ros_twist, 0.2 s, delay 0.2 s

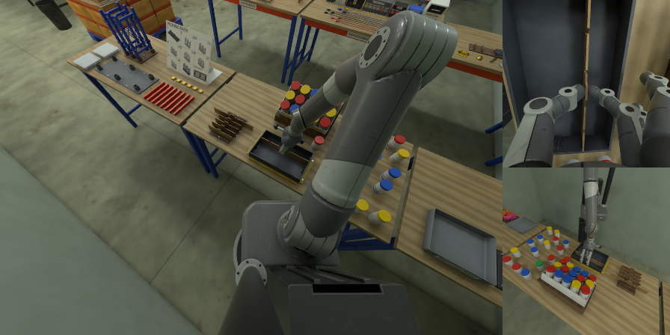R 528 -34 68, 15 7 -99, 84 -54 9, 2, tips 0 -14 175, 30 94 176, 0 12 178, -30 95 176. Base. Camera 3 156 858, 45 0 -89, 0 -100 0

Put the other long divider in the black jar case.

twist: {linear: {x: 0.104, y: 0.132, z: 0.075}, angular: {x: 0.00, y: 0.08, z: 0.00}}
gripper: {position: 0.011}
thumb: {thumb_x: 0.000, thumb_y: 0.000, thumb_z: 0.000}
index: {index_x: 0.000, index_y: 0.047, index_z: -0.030}
middle: {middle_x: 0.000, middle_y: 0.000, middle_z: 0.000}
ring: {ring_x: 0.000, ring_y: 0.044, ring_z: -0.028}
cmd_vel: {linear: {x: 0.000, y: 0.000}, angular: {z: 0.00}}
